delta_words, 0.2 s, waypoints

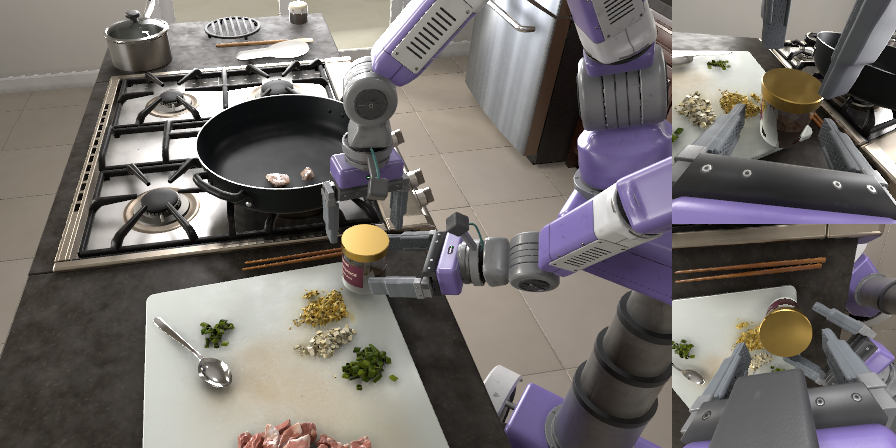R 38 556 665, -1 100 0, 96 1 30, 94. L 74 624 652, -91 29 31, 32 0 95, 94. Camera 691, -1 64 77, 100 1 0

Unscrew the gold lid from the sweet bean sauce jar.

R right 1 down 16 L left 27 down 9 away 9
